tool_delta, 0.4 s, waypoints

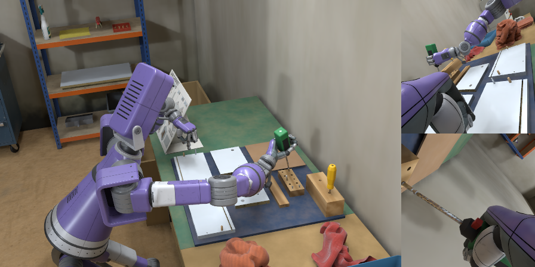R 321 965 1585, 96 -18 20, -23 -15 96, 0, tips 14 44 119, 18 57 120, 4 48 121, -12 53 119. L -116 1047 1745, 14 96 -22, -77 25 59, 0, tips 21 -44 80, 18 -45 124, 6 -44 74, -10 -40 66. Base. Camera 1999, -3 49 87, 100 6 0

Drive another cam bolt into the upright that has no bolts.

R507527536500527480500t503535477i502484494m501493497r501498499 L500500500t500500500i500498500m500500500r500500500 B500500500
